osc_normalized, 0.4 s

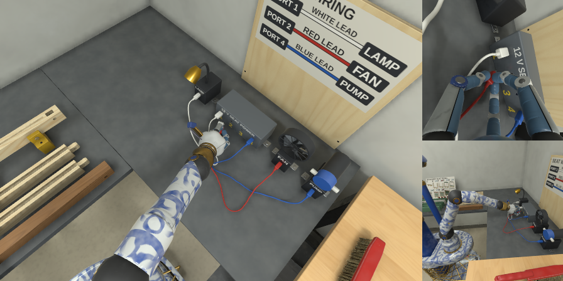R 692 197 33, 77 34 -55, 60 -69 41, 8, tips 0 -14 147, 7 3 143, -10 10 146. Base. Camera 340 -65 826, 34 29 -90, 71 -70 4

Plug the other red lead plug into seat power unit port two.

[-0.031, -0.035, 0.101, 0.038, -0.129, -0.519, 1.00, 0.000, 0.006, 0.000, 0.000, 0.000, 0.000, 0.000, 0.000, 0.000, 0.000, 0.000, 0.000]
